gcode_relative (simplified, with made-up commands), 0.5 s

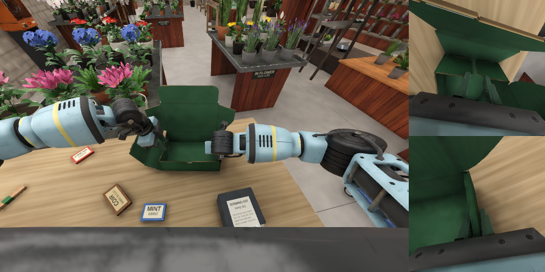R 525 -62 26, 48 -3 -88, 1 -100 4, 17. L 516 174 83, 15 -28 -95, 99 3 15, 29. Base. Head 0 50. Camera 168 -1 549, 65 0 -76, 0 -100 0

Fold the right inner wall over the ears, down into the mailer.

T1 G91 G1 X-0.1 Y-0.4 Z13.0 A0.0 B0.0 C0.0 S15.6
T2 G91 G1 X-2.7 Y16.0 Z56.8 A10.2 B4.1 C-14.2 S54.5
